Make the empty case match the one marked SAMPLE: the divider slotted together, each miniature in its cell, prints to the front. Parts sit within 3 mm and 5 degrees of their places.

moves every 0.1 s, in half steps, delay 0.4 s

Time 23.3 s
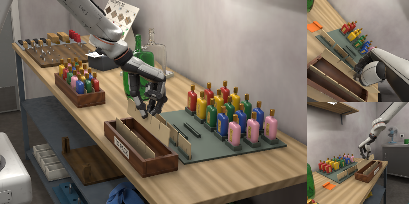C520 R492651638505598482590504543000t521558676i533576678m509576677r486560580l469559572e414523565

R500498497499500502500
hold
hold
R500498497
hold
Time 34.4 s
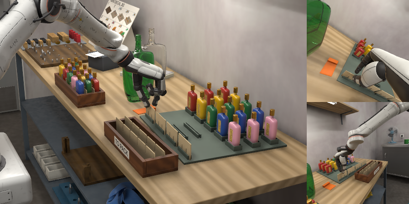C520 R495664699510599503595490529000t521552677i523581678m509562605r486557594l470556584e420558598

Rt501510496i501490496m500499495r500500496l500500496
Rt502511496i502489496r500500496l501500496
Rt501510497m500500495r499500496l501501496
Rm500500495r499500496l501501496
R500494497r500500496
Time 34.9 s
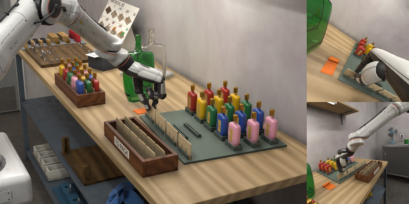C520 R495668699510599503595490529000t521557677i523577678m509562605r486557594l470556584e421559599

R500478497500498500500m500500496r500501496l500501497
R500460497500492500500m500500496r500501496l500501497
R498444496500480500500
R497440490500468500500m500500496r500501496l500501497
R497442485500462500500
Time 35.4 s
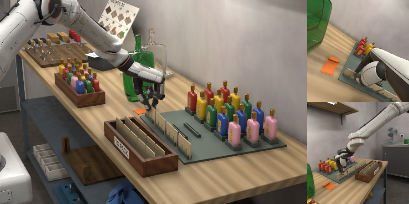C520 R495668699510599503595490529000t521557676i524576678m509561597r486557587l470557578e421559599

R493450480502462501500m500501497r499502498l500501498
R489458474502462501500
R489468469502462501500m500502498r499502499
R489478469500466503500
R489486472500472503500
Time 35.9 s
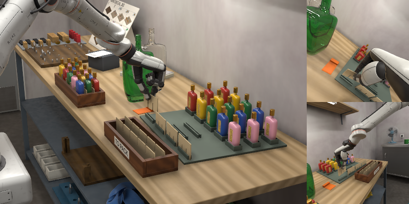C520 R494655698510599505587489549000t521557676i524576678m509562591r486558581l469559573e420548592

R489490474500474503500
R489494474502478501500
R491494478502480501500
R492496481500482503500
R493496480500482503500
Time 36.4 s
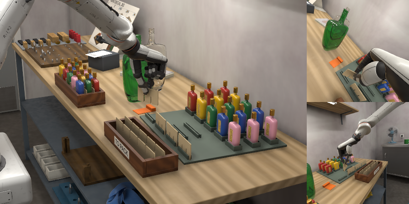C520 R492648691508599508567489574000t521557676i524576678m509564589r485560580l469559573e421537581

R490498480499482502500
R490498480500482500500
R493496480502480501500
R493496480502480501500
R489498474500476503500
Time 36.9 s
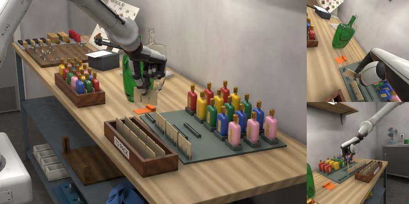C520 R490647686506599509552489585000t521557676i524576678m509564589r485560580l469559573e422534576

R486500469499468502500
R485498463502464501500
R485498461502462501500
R483500459500460503500
R482500458500460503500t502510497r500501499
